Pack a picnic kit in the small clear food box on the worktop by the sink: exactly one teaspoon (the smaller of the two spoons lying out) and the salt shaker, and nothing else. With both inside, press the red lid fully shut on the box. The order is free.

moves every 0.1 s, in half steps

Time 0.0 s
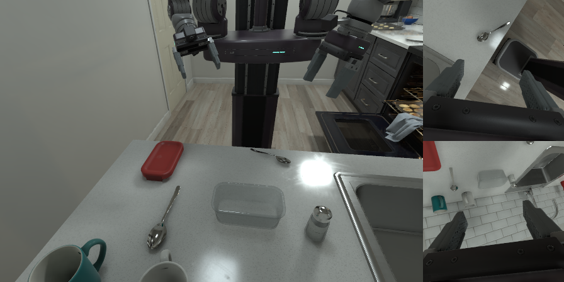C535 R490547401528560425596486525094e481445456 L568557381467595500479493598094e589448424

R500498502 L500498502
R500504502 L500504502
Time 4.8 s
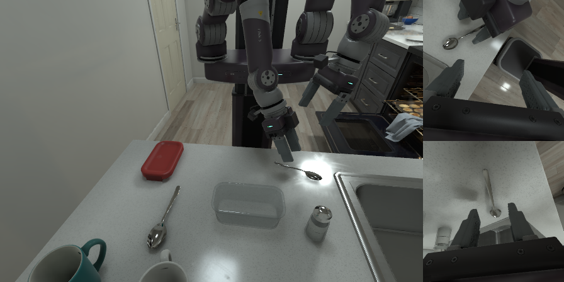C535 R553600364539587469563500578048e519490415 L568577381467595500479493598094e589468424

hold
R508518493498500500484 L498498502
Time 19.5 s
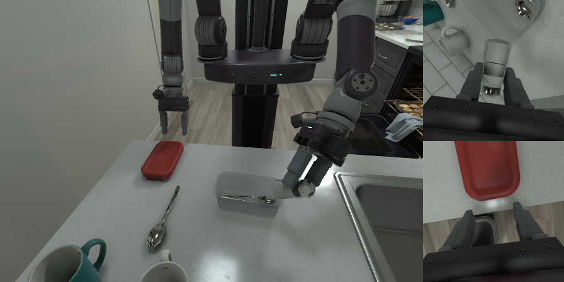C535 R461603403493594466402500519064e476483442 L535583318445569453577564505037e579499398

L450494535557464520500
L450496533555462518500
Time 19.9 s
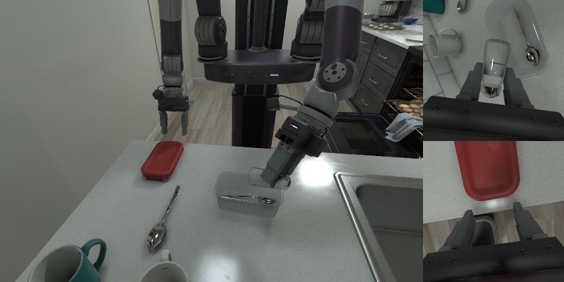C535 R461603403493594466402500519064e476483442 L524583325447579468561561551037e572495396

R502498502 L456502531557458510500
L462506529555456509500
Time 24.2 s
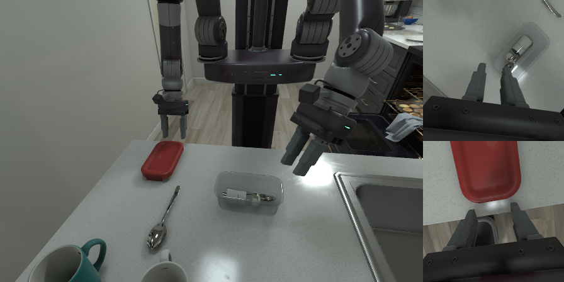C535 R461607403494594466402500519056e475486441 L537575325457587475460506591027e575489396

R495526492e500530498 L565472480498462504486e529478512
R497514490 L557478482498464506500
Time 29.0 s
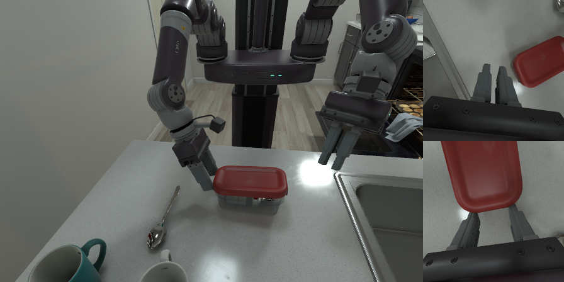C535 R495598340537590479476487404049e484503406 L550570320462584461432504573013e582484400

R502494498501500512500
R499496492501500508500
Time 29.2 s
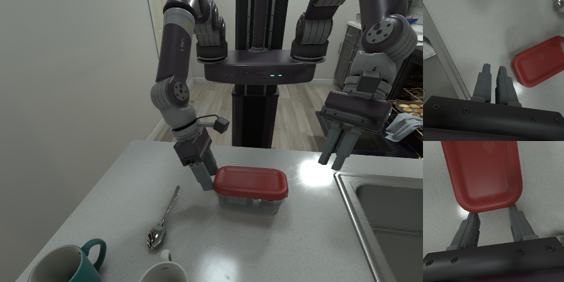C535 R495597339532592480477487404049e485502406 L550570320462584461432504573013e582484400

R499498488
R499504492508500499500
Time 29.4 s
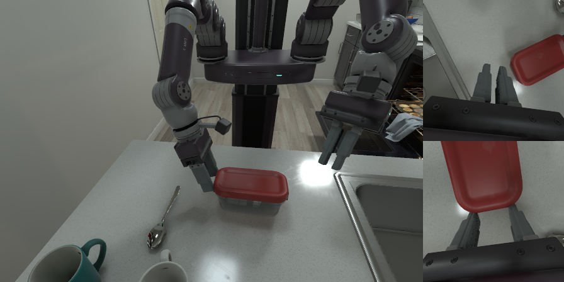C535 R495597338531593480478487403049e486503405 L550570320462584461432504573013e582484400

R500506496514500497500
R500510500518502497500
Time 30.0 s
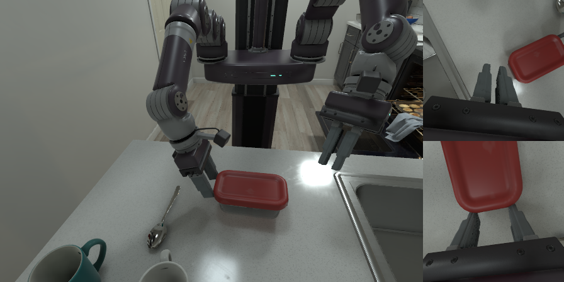C535 R495600337533594492477500403049e485513402 L550570320462584461432504573013e582484400

hold
hold
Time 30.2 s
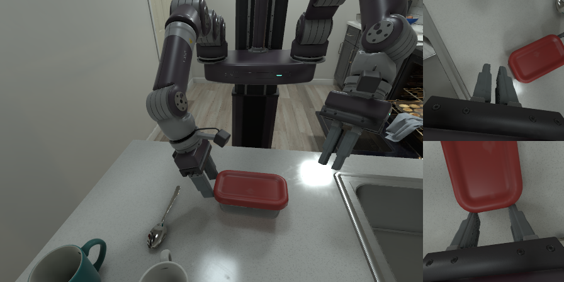C535 R495600337533594493477500403049e485513402 L550570320462584461432504573013e582484400

R500500504500500500510
hold
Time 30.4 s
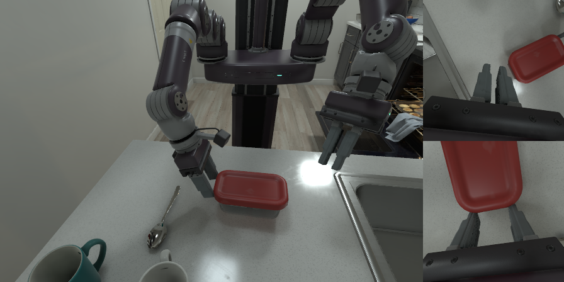C535 R495600337533594493477500403049e485513402 L550570320462584461432504573013e582484400

hold
hold
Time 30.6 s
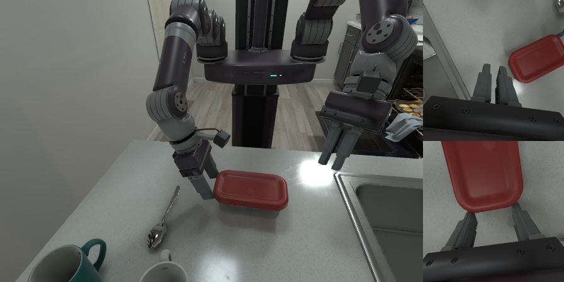C535 R495600337533594493477501403059e485513402 L550570320462584461432504573013e582484400

R498494502
R492484505
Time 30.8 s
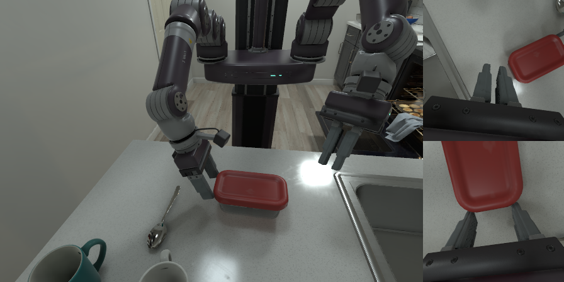C535 R495600337533594493477501403059e485513402 L550570320462584461432504573013e582484400

R490472505
R512458499500500498500
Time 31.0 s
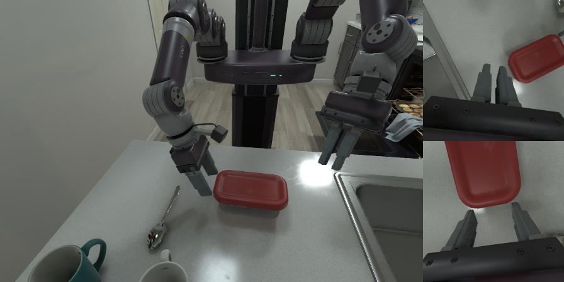C535 R494596338533594493477501403059e485511403 L550570320462584461432504573013e582484400

R542450493500500496500
R575458485498498494500
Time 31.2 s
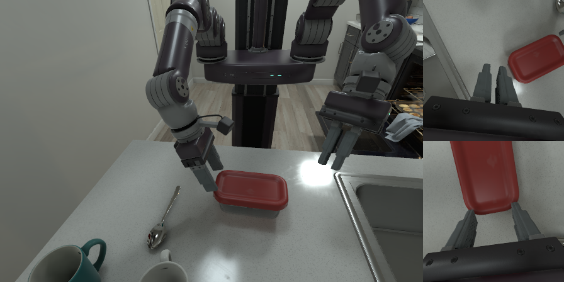C535 R497592337534594492477501403059e487509403 L550570320462584461432504573013e582484400

R599476480497498490460
R601490479497498490460
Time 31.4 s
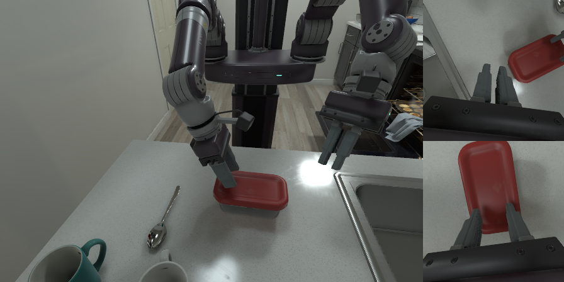C535 R510589334538592492478501402027e491509403 L550570320462584461432504573013e582484400

R587498482497498490471
R555512490
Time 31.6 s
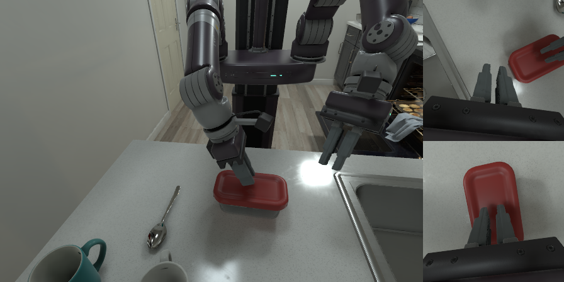C535 R517589332540591492479501402015e495512402 L551570320462584461432503573013e582484400

R526526496
R506528502
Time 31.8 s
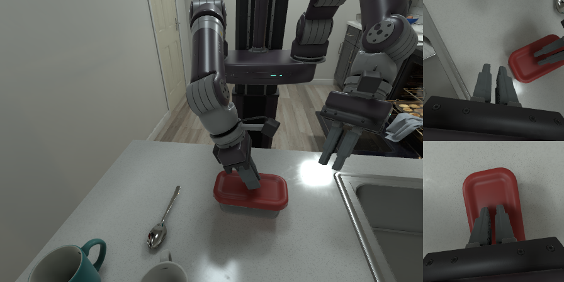C535 R520593331541591492479501402013e497514401 L550570320462584461432504573013e582484400

R500524502
R498518502
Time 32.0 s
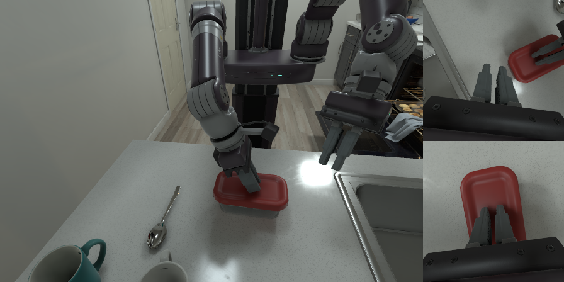C535 R520594331541591491479500402013e497516401 L550570320462584461432504573013e582484400

R498518504498500500500
R498526504
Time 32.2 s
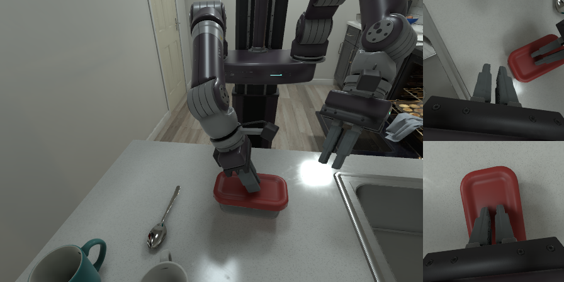C535 R520595331541591490479499402013e497516400 L551570320462584461432504573013e582484400

R498530502
hold
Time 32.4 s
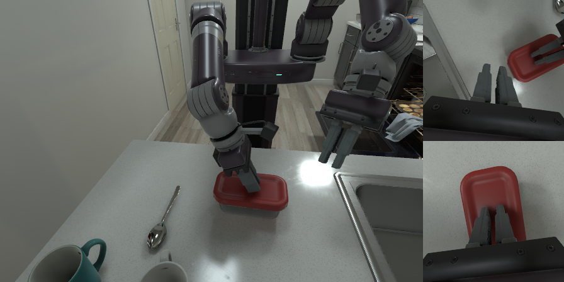C535 R520595331541590490479499402013e497517400 L551570321462584460432504573013e582484400

hold
R498500504 L498500496500500500540
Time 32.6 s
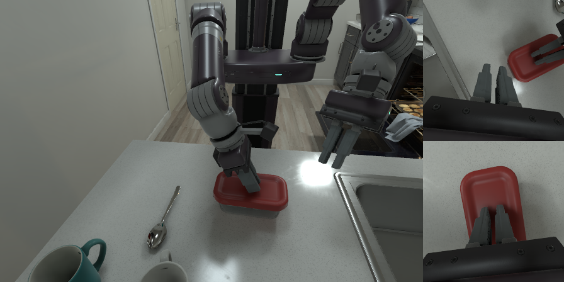C535 R520595331541591490479499402013e497517400 L551570320462584461432504573014e582484400

R496468504502500500517 L498500498500500500540
R483434509 L498498500500500500540
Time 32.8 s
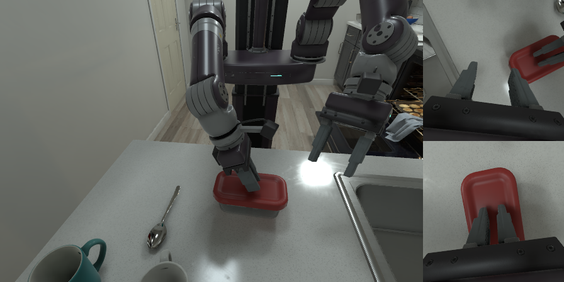C535 R520591331542591491479500402030e497515401 L550571319462584461432503573053e582484400

R463410520500500500538 L500494506500500500540
R444412534
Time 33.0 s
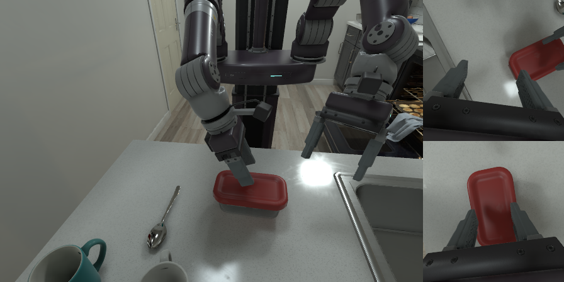C535 R515582333541591491479500402055e495507403 L550570320462584461432503573094e582484400

R434424536500500500525
R428432535
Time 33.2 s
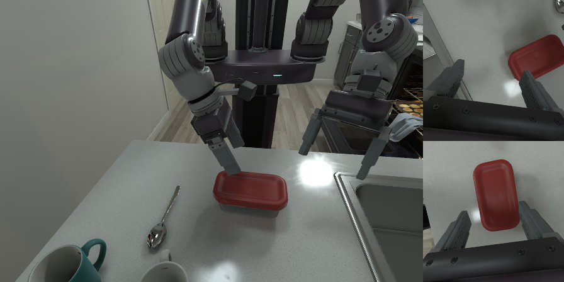C535 R508575337542590490478499402081e491500406 L551570320462584461432503573094e582484400

R430438533502500500513
R442448528
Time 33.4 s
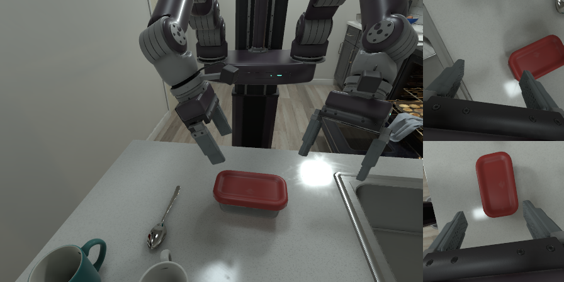C535 R501569340542590490478500402094e488494409 L550570320462584461432503573094e582484400

R457460523
R477476514
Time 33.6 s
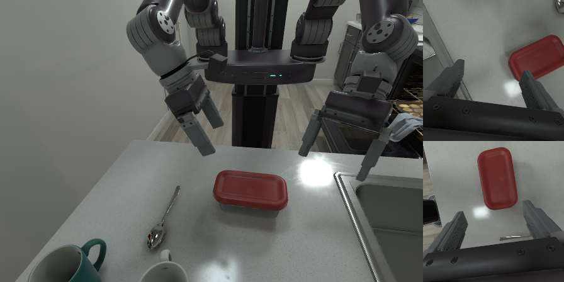C535 R497565341542590491478500402094e485492411 L550570320462584461432503573094e582484400

hold
hold
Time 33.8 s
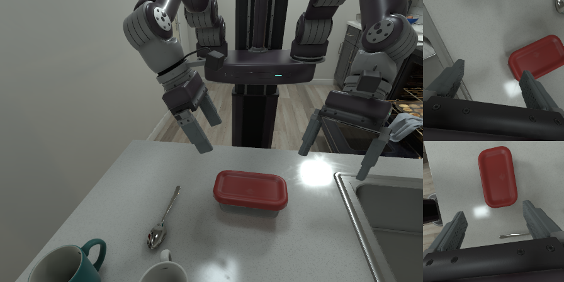C535 R497565342542591491479500402094e485491411 L550570320462584461432503573094e582484400

hold
hold
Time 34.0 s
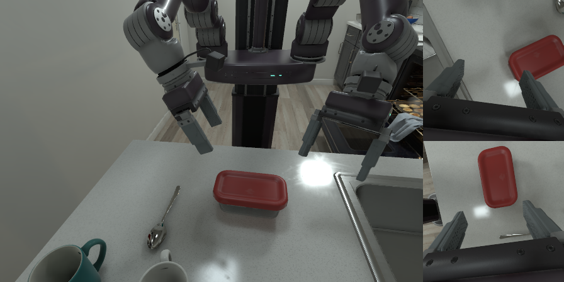C535 R497565341541591491479500402094e485491411 L550570320462584461432503573094e582484400

hold
R500498506
hold
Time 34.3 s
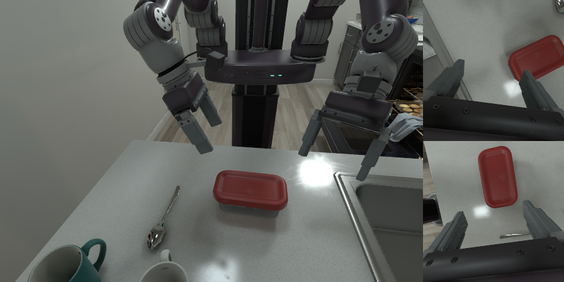C535 R497565342541591491479500402094e485491412 L550570320462584461432503573094e582484400

hold
hold
hold
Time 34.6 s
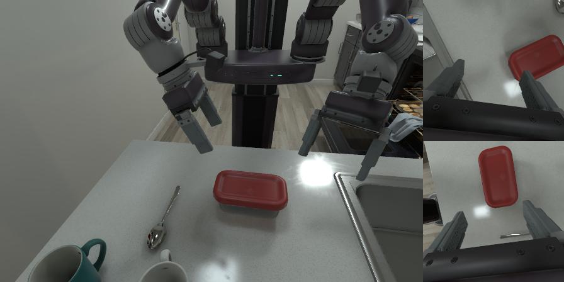C535 R497565342541591491479500402094e485491412 L550570320462584461432503573094e582484400

done
